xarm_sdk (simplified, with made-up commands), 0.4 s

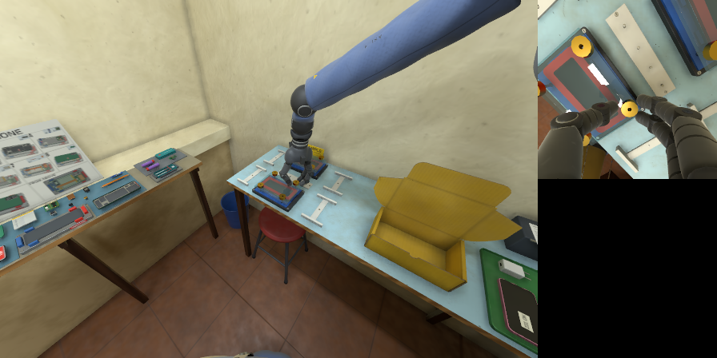R 747 -34 66, 0 0 -100, 34 -94 0, 28, tips 0 -26 177, 15 24 178, -15 24 178. Base. Camera 141 7 581, 76 9 -64, 12 -99 0
arm.set_servo_cartesian([746.6, -34.4, 66.4, 179.9, 0.2, 20.1])
arm.set_gripper_position(157)
arm.move_thumb(0.0, -26.2, 177.0)
arm.move_index(15.2, 24.3, 177.9)
arm.move_middle(-15.2, 24.5, 178.2)
base.move(0.0, 0.0, 0.0)

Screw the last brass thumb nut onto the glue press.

arm.set_servo_cartesian([746.5, -35.5, 66.3, 180.0, 0.2, 67.2])
arm.set_gripper_position(93)
arm.move_thumb(0.0, -20.2, 177.0)
arm.move_index(15.2, 19.3, 177.9)
arm.move_middle(-15.2, 19.5, 178.2)
